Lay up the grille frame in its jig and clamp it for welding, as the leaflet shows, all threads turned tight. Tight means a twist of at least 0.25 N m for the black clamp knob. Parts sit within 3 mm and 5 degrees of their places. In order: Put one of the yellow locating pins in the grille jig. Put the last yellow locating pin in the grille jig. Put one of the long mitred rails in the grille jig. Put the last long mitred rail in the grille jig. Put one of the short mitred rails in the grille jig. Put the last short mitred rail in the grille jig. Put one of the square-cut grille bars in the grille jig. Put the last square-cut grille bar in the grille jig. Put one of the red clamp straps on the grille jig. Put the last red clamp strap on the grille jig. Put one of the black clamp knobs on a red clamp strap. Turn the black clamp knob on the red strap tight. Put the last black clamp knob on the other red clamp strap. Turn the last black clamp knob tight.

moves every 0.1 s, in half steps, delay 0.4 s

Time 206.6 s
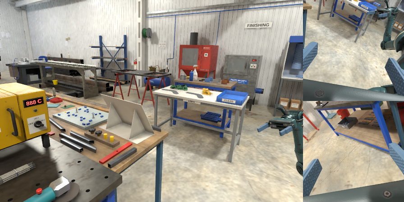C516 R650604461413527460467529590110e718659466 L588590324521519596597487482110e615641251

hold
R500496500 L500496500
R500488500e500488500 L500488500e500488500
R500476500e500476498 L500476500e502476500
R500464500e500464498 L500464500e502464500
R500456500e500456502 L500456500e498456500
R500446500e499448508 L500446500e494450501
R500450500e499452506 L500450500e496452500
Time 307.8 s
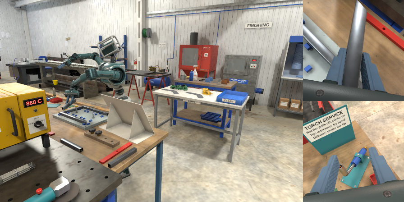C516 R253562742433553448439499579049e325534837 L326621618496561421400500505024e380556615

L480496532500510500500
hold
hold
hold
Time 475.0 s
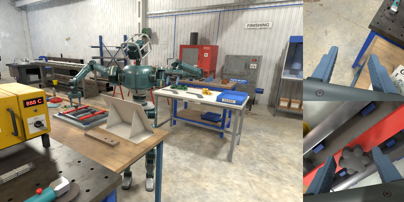C516 R328638653502600501571498570059e353549715 L531561535477553419404500527049e596554629

R500500500500382500500
R500500500498382502500e500508500
R500500500498380502500
R500500500498380500500e502504504
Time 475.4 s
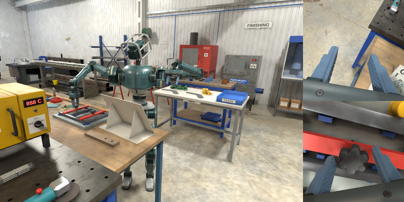C516 R328638653501600500502500600059e353550715 L531561535477553419404500527049e596554629

R500500500498382500500
R500500500498382500500e500508502
R500500500498382502500
R500500500498382502500e500504500
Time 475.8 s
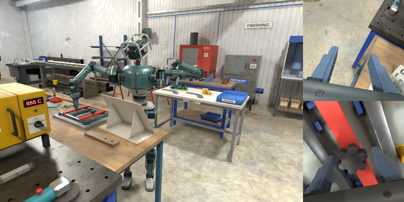C516 R328638653501600501424500564059e353551716 L531561535477554419404500527049e596554629

R500500500500380502500
R500500500500380500500e500506502
R500500500498382500500
R500500500498382500500e502504504
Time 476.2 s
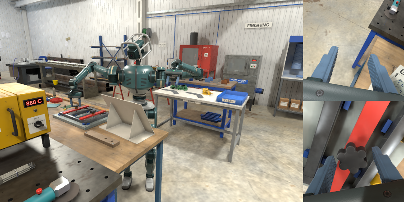C516 R328638653502600500402502482059e353552716 L531561535477553419404500527049e596554629

R500500500498382502500
R500500500498380500500e502504504
R500500502500380500500
R500500500500382502500e498504498
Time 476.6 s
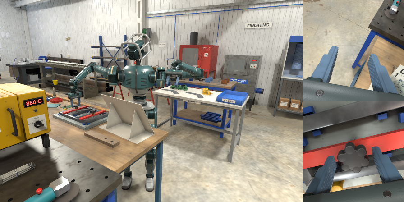C516 R328638653502600501452501412059e353553716 L531561535477554419404500527049e596554629

R500500498498382502474
R500500500498416500500
R500500500500464500500
hold
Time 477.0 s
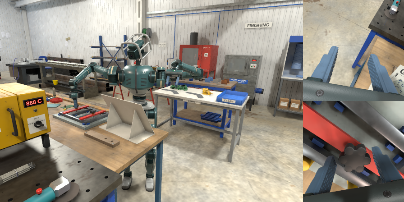C516 R328638653501600501548500412059e353553716 L531561535477553419404500527049e596554629

hold
R498500502502536500500e500508502
R498500502502584500500
R498500502502612500500
